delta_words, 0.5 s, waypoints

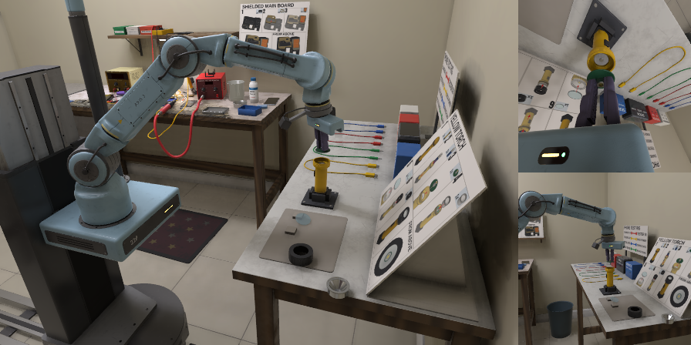R 151 362 906, 12 99 7, -46 0 89, 10. Base. Camera 533, -2 44 90, 100 4 0

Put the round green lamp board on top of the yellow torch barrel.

R left 2 down 24 away 1 close 3 B500500500
